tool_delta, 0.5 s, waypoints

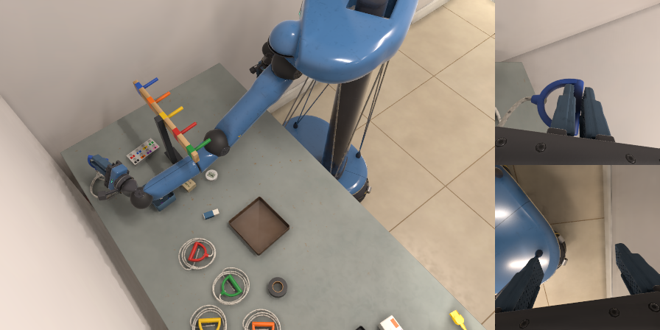R 25 1614 1458, -9 100 1, -66 -7 75, 94. L -584 1243 782, -77 -8 63, 37 -87 33, 12. Base. Camera 2191, -4 86 52, 100 4 0

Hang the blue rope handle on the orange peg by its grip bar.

L500500500500500500488 B480456520
